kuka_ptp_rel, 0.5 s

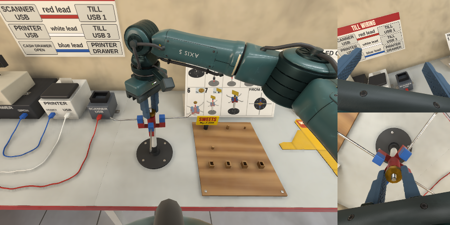R joints 93 2 -85 72 -89 96 -162, 479 54 215, -1 -1 -100, -79 62 0, 27. L joints 22 37 44 143 -115 89 -18, 388 362 446, 98 -18 -7, -19 -88 -44, 110. Torso joints 404. Base. Head 0 42. Camera 113 0 539, 74 0 -67, 0 -100 0

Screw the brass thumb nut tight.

R: PTP_REL {A1 0.29, A2 0.06, A3 -0.43, A4 -0.10, A5 0.61, A6 -0.20, A7 58.32}
R: GRIP(0.0)
